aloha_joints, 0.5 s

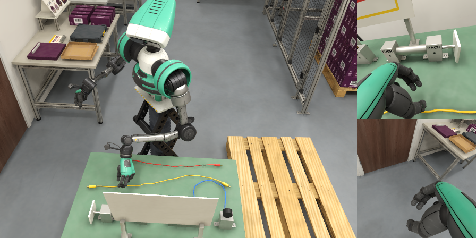R joints 6 41 -25 125 6 -115 130, 381 -294 137, 31 9 -95, -7 -99 -11, 27, tips 15 26 125, 24 68 126, 6 68 125, -10 40 66, -21 39 60. L joints -8 19 -8 114 -21 -85 99, 419 323 65, 35 -7 -93, -19 -98 0, 27, tips 15 -26 125, 23 -68 125, 6 -68 125, -10 -40 66, -22 -39 60. Torso joints 408. Base. Camera 769 1290 1380, -45 -61 -66, -82 57 3
[-0.145, 0.339, -0.144, 1.989, -0.360, -1.483, 1.736, 0.28, 0.015, -0.026, 0.125, 0.023, -0.068, 0.125, 0.006, -0.068, 0.125, -0.010, -0.040, 0.066, -0.022, -0.039, 0.060, 0.102, 0.722, -0.429, 2.189, 0.102, -2.002, 2.260, 0.28, 0.015, 0.026, 0.125, 0.024, 0.068, 0.126, 0.006, 0.068, 0.125, -0.010, 0.040, 0.066, -0.021, 0.039, 0.060, 0.408, 0.000, 0.000, 0.000]

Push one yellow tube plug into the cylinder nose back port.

[0.061, 0.274, -0.412, 1.744, -0.538, -1.346, 1.715, 0.28, 0.015, -0.026, 0.125, 0.023, -0.068, 0.125, 0.006, -0.068, 0.125, -0.010, -0.040, 0.066, -0.021, -0.039, 0.060, 0.101, 0.722, -0.429, 2.189, 0.102, -2.000, 2.261, 0.28, 0.015, 0.026, 0.125, 0.023, 0.068, 0.126, 0.006, 0.068, 0.125, -0.010, 0.040, 0.066, -0.021, 0.039, 0.060, 0.408, 0.000, 0.000, 0.000]
